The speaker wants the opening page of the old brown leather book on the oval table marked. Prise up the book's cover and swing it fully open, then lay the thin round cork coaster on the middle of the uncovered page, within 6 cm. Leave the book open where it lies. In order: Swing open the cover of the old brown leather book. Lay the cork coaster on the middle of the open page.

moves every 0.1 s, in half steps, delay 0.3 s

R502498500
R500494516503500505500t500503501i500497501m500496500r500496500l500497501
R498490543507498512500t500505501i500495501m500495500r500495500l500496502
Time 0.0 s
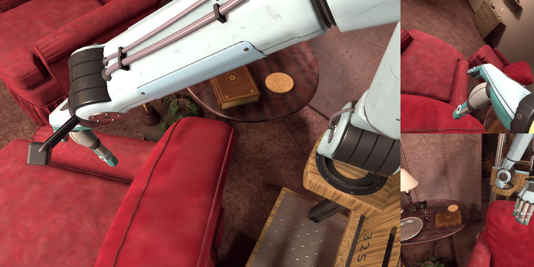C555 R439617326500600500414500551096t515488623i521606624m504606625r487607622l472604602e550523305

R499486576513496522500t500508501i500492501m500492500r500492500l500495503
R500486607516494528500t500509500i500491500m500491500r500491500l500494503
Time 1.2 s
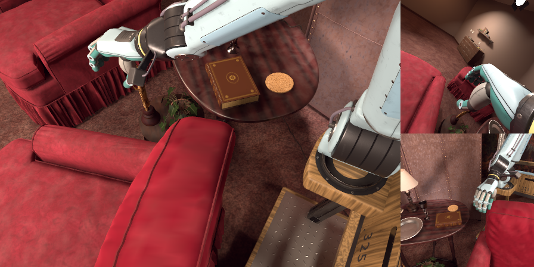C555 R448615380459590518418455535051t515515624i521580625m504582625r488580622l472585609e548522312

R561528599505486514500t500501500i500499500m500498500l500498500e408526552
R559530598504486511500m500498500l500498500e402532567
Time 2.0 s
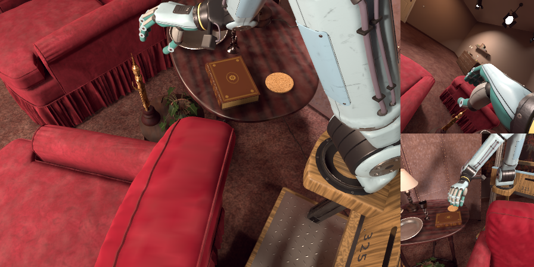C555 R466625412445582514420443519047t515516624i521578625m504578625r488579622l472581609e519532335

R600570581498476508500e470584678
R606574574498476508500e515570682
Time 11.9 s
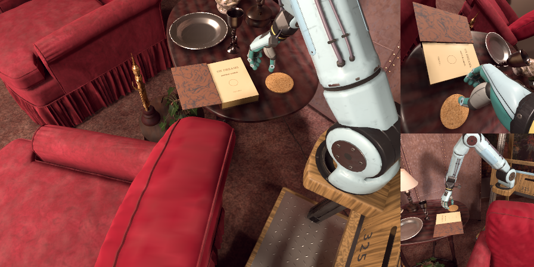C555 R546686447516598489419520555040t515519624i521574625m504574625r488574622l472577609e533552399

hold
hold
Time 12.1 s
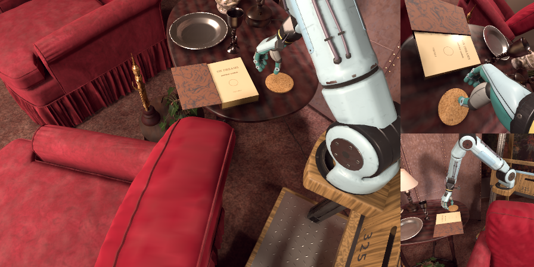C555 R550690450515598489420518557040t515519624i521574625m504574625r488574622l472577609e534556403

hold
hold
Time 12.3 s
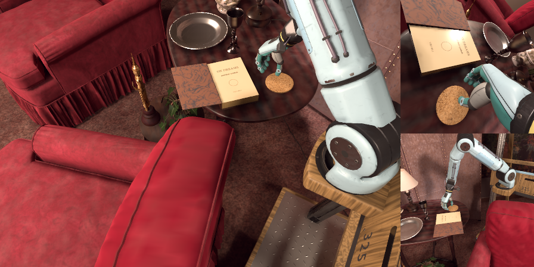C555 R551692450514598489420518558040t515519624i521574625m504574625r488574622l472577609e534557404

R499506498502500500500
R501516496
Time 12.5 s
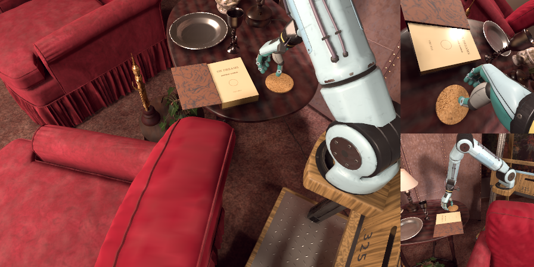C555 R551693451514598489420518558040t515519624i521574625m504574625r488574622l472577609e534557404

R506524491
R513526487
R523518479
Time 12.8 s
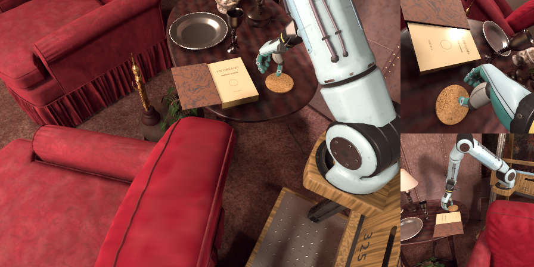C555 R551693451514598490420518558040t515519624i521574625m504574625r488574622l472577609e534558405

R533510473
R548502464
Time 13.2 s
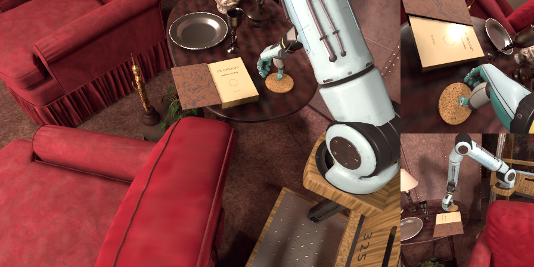C555 R553697448514598490420517558040t515519624i521574625m504574625r488574622l472577609e535560408

R579496443
R577496442
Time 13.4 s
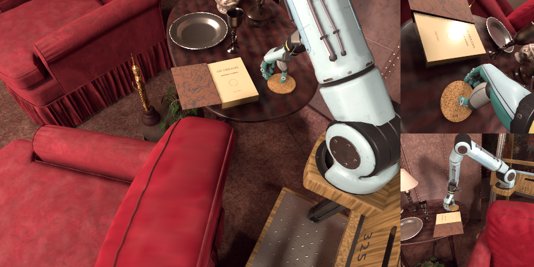C555 R558698444514598490420517558040t515519624i521574625m504574625r488574622l472577609e537560408

R570498447
R553498459
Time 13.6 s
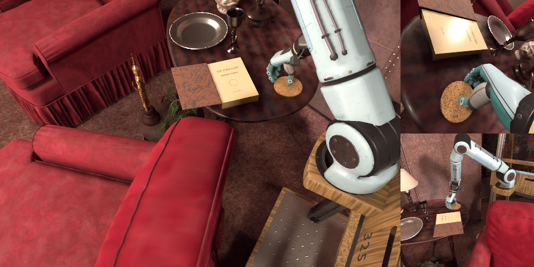C555 R563698441514598490420517558040t515519624i521574625m504574625r488574622l472577609e540560410

R535498473
R518498484
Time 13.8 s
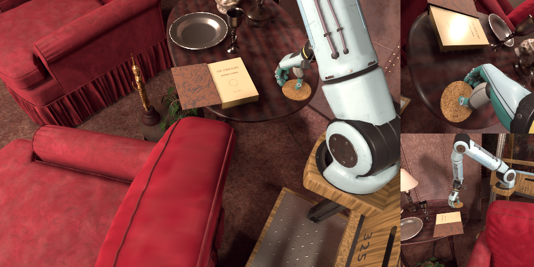C555 R570698436514599490420517558040t515519624i521574625m504574625r488574622l472577609e544560411

hold
hold
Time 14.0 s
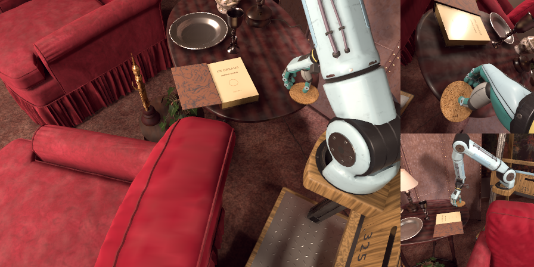C555 R574698433514599490420517558040t515519624i521574625m504574625r488574622l472577609e546560412

hold
hold
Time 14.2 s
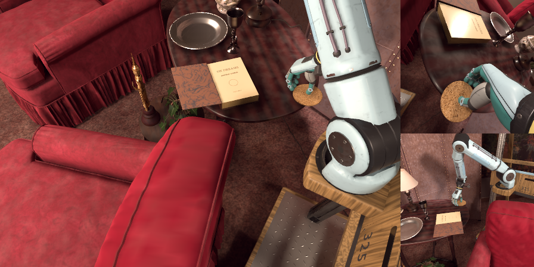C555 R575698432514599490420517558040t515519624i521574625m504574625r488574622l472577609e547560412

hold
R503486497505498505500
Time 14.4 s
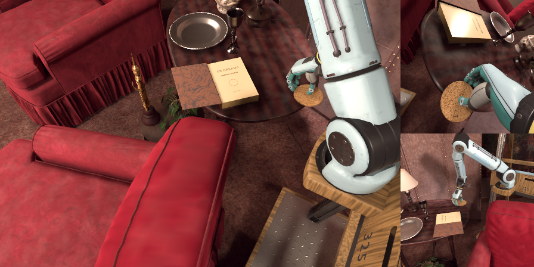C555 R576698432514598490420517558040t515519624i521574625m504574625r488574622l472577609e547560412

R511478490509498512500
R532478477517500523500e564500517
R550488460522500530500e596520537
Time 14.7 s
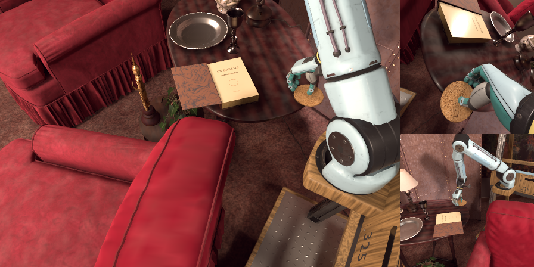C555 R576697432514599490420517558040t515519624i521574625m504574625r488574622l472577609e547560412

R564500453525500535500e623542552
R564508453526500537500
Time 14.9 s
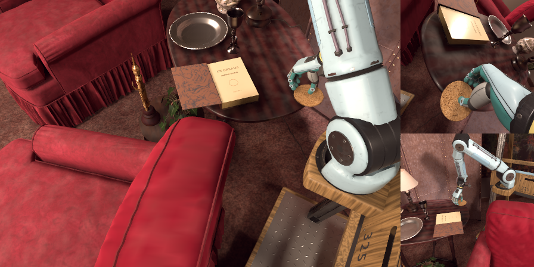C555 R578695430506600496419507558040t515519624i521574625m504574625r488574622l472577609e552559413

R557512458526500537500
R548514464526500537500
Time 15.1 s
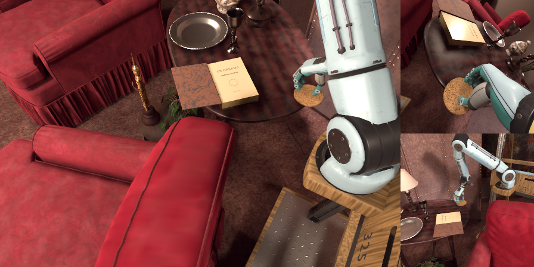C555 R582695427499600501419498558040t515519624i521574625m504574625r488574622l472577609e561562417

R535514473526500537500
R525516481526502537500
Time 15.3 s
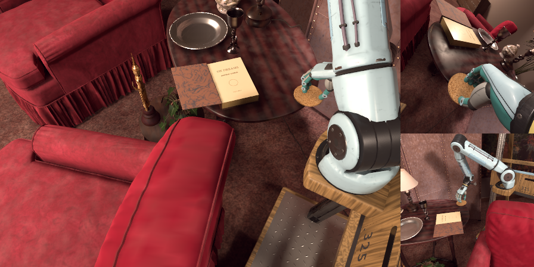C555 R586696424488599509419485557040t515519624i521574625m504574625r488574622l472577609e573567421

R515516487526502537500
R511514490528500537500
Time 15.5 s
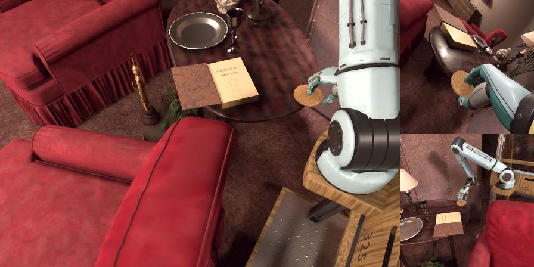C555 R589697422478596516422473556040t515519624i521574625m504574625r488574622l472577609e584573424

R506514493528500537500e611576499
R500512498528500537500e619568485
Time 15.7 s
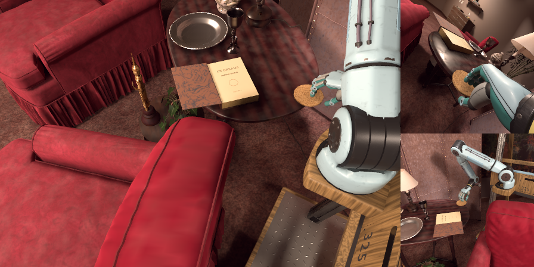C555 R591699421468592523425461554040t515519624i521574625m504574625r488574622l472577609e594580426

R495510503526500537500e622560471
R490506506526500537500e615558465
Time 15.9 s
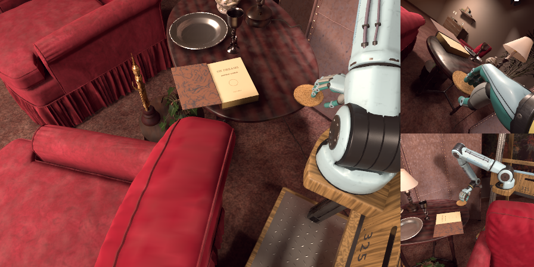C555 R591700421459586530430449550040t515519624i521574625m504574625r488574622l472577609e603586426

R488502507521500532500e592546468
R486498509519500525500e565534476
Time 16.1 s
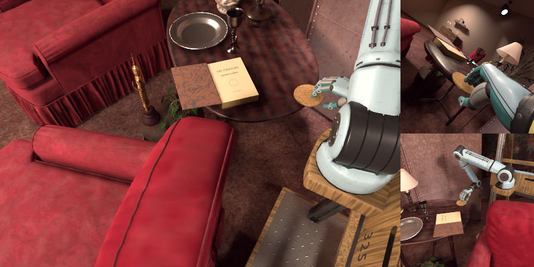C555 R590701422448576538438435544040t515519624i521574625m504574625r488574622l472577609e613592424

Re539520484
R495496503
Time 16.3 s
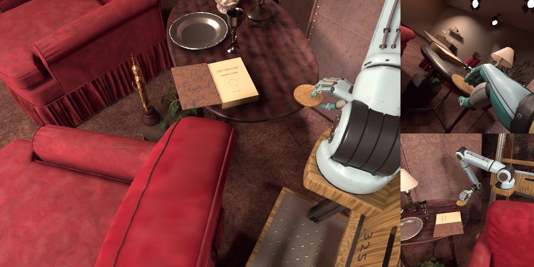C555 R589701423442570542443429541040t515519624i521574625m504574625r488574622l472577609e622596421

hold
Rt500502500i500499500m500499500r500498500l500498500
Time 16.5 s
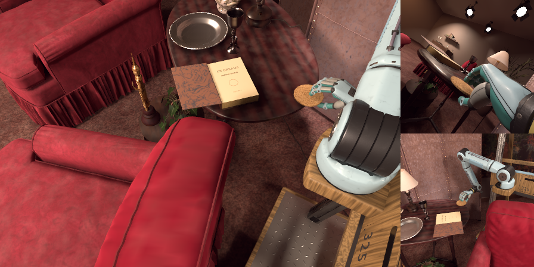C555 R588700423439565545447424538040t515519624i521574625m504574625r488574622l472577609e626598420

Rt500505500i500496500m500495500r500495500l500495500
Rt500505500r500495500
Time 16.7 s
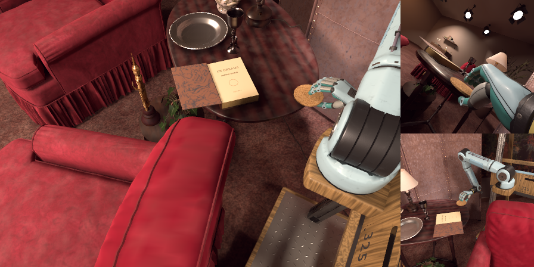C555 R587700424438564545448423537039t515520624i521574625m504574625r488574622l472576609e627598419

Rt500505500i500496500m500495500r500495500l500495500
Rt500504500i500496500m500495500r500495500l500495500
Rt500504500i500496500m500495500r500495500l500495500
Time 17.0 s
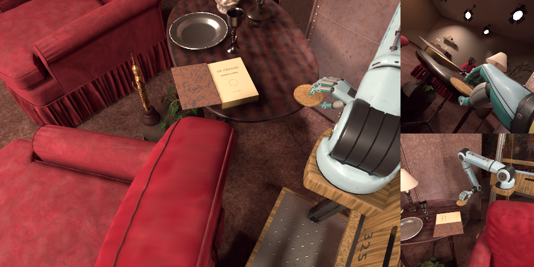C555 R587700424438564545448423537034t515522624i521572625m504572625r488571622l472573609e627598419

Rt500505500i500496500m500495500r500495500l500495500
Rt500505500i500496500m500495500r500495500l500495500
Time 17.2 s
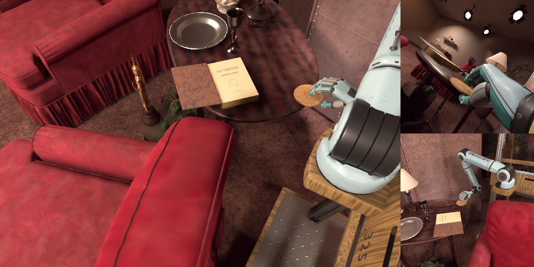C555 R587700424438564545448423537029t515525624i521570625m504569625r488568622l472571609e627598419

Rt500505500i500496500m500495500r500495500l501494500
Rt500505500i500496500m500495500r500495500l501494500
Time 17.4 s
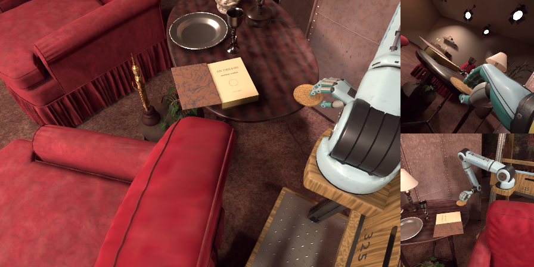C555 R587700424438564545448423537024t515527625i521567625m504565625r488565622l472568609e627598419

Rt500505500i500495500m500495500r500494500l500495500
Rt500500499i500495500m500499500r500494500l500495500
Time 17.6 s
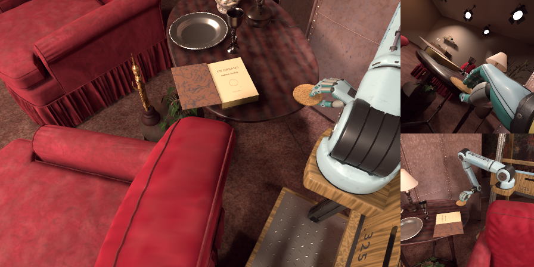C555 R587700424438564545448423537018t515530625i521564625m504562625r488562622l472564609e627598419

Rt500500499i500495500m500500499r500494500l500495500
Rt500504499i500499500m500498499r500498500l500497500
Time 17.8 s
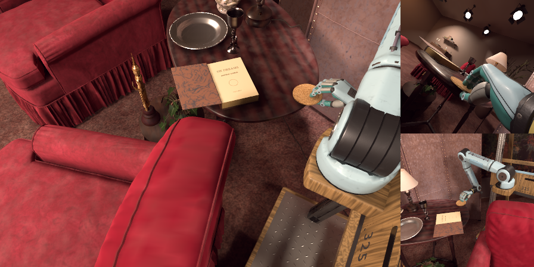C555 R587700424438564545448423537014t515532625i521562625m504560626r488559622l473560609e627598419

Rt501511498i500498499m500497499l500499500
Rt501517496i500496498m500496499
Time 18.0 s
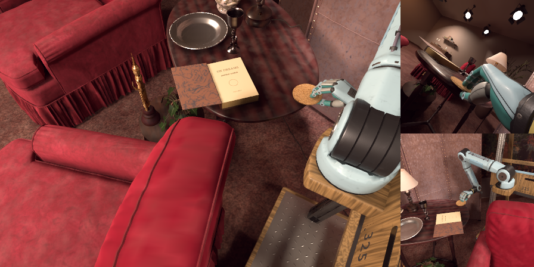C555 R587700424438564545448423537013t515532625i521559626m504560626r488556622l472558609e627598419

Rt501517495i500493497m500495498r500497499
Rt501515495m500493497r500496498
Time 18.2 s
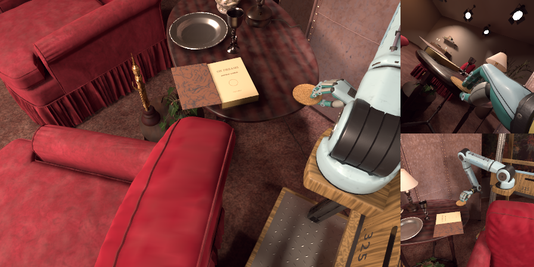C555 R587700424438564545448423537012t515532625i521559626m504559625r487555623l472555609e627598419

Rr501495498
Rt501513496
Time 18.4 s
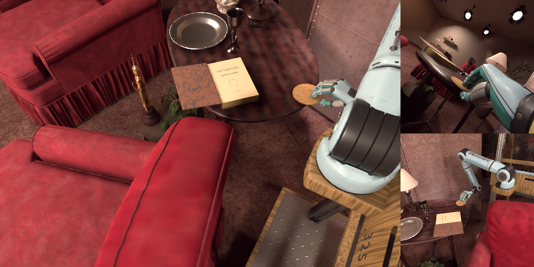C555 R588700424438564545448423537010t515535624i521559625m504560626r487556623l472556609e627598419

hold
hold
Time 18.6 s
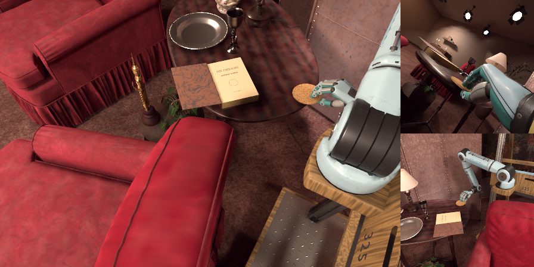C555 R587700424438564546448423537009t515536624i521559625m504560625r488556622l472556609e627598419

R498486500e509480488
R496470499496500499500e516458475
R492448500e509436471
R483434502
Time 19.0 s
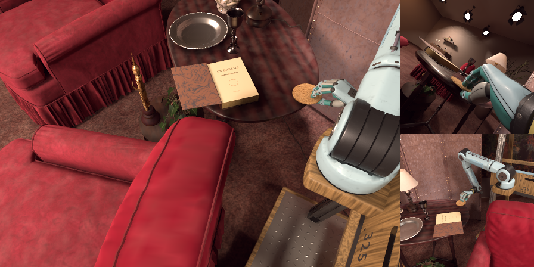C555 R587700424438564546448423537009t515536624i521559625m504560625r488556622l472556609e627598419

R468426507t500509497i499493498r500497498
R450424513i499493498r500498499
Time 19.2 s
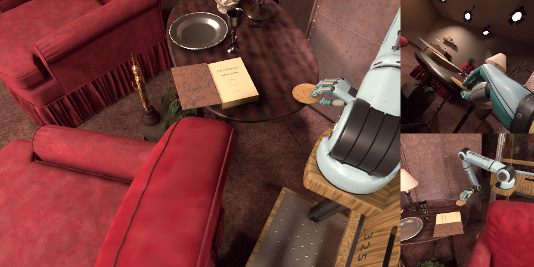C555 R587697424438564545448423537005t516538624i521559625m504558625r488554622l472556609e629593416

R428426518
R411430520t499508497i500492497l500499500
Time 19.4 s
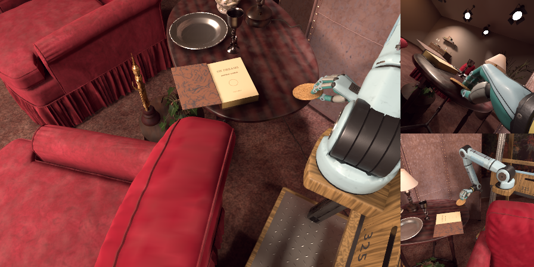C555 R586692424438564545448424538002t516540623i521558625m504556624r488553621l472556609e627587415

R398438523
R391446526
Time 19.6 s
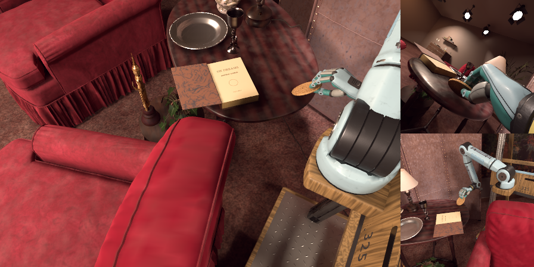C555 R580684426438565544448424538002t516540623i521558625m504555624r488552621l472556609e622580415

R384460528
R378470529
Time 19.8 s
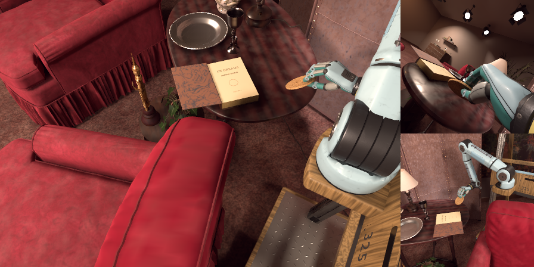C555 R571679428438565544448424538002t516540623i521557625m504555624r488552621l472555609e616574415

R376484528
R376492528
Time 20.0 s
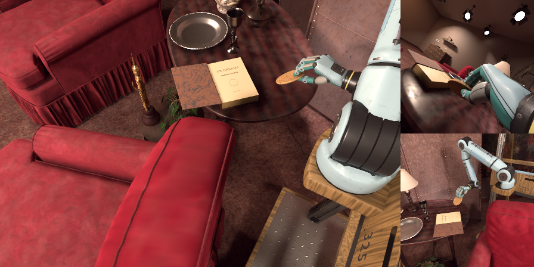C555 R564676430438565544448424538002t516539623i521557625m504555624r488552621l472555609e610570415

R381498527
R385500526
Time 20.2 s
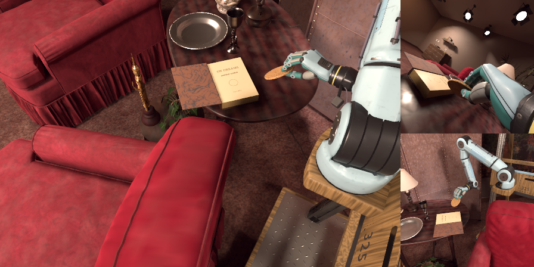C555 R554674432438565544448424538002t516539623i521557625m504555624r488552621l472555609e603568417

R394504524
R402508522
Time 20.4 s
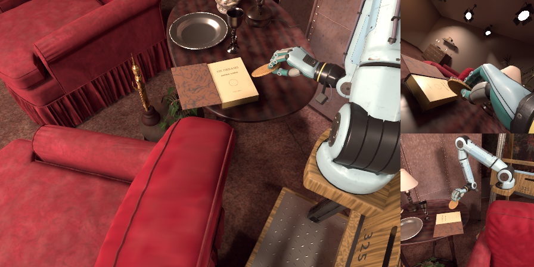C555 R544674435438565544448424538002t516539623i521557625m504555624r488552621l472555609e596568419

R424512517
R446510512
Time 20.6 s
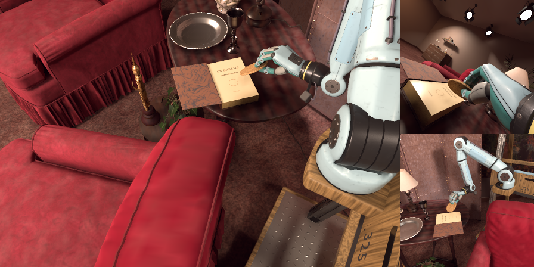C555 R534674437438565544448424538002t516539623i521557625m504555624r488552621l472555609e590569421

R472506506
hold
